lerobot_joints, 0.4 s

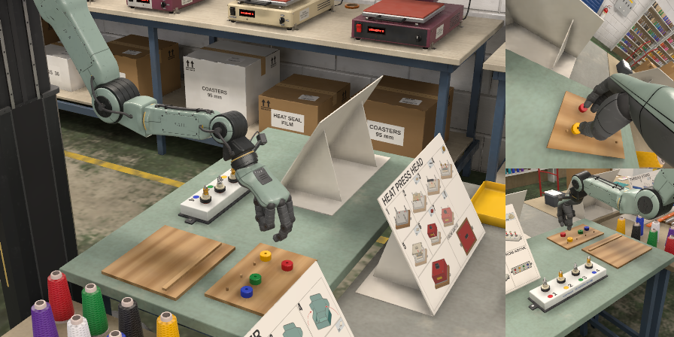R joints -3 25 71 -9 -61 16, 749 22 94, -2 1 -100, 98 -20 -2, 34, tips 20 30 149, 30 82 150, 8 82 150, -13 49 79. Torso joints 836. Base. Camera 1587 -1248 988, -52 74 -43, 82 57 -2
{"j1.pos": -2.7, "j2.pos": 24.9, "j3.pos": 70.9, "j4.pos": -9.3, "j5.pos": -60.9, "j6.pos": 16.2, "grip.pos": 29, "thumb_x.pos": 19.7, "thumb_y.pos": 29.7, "thumb_z.pos": 149.2, "index_x.pos": 30.3, "index_y.pos": 82.4, "index_z.pos": 150.4, "middle_x.pos": 8.4, "middle_y.pos": 82.4, "middle_z.pos": 150.2, "ring_x.pos": -13.3, "ring_y.pos": 48.6, "ring_z.pos": 79.3, "t1.pos": 836.2, "forward.pos": 0.0, "left.pos": 0.0, "turn_left.pos": 0.0}

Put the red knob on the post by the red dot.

{"j1.pos": -0.9, "j2.pos": 32.8, "j3.pos": 51.5, "j4.pos": -9.1, "j5.pos": -48.1, "j6.pos": 15.0, "grip.pos": 29, "thumb_x.pos": 19.0, "thumb_y.pos": 29.6, "thumb_z.pos": 149.2, "index_x.pos": 30.3, "index_y.pos": 82.4, "index_z.pos": 150.4, "middle_x.pos": 8.4, "middle_y.pos": 82.4, "middle_z.pos": 150.2, "ring_x.pos": -13.3, "ring_y.pos": 48.0, "ring_z.pos": 78.7, "t1.pos": 836.1, "forward.pos": 0.1, "left.pos": 0.0, "turn_left.pos": 0.0}
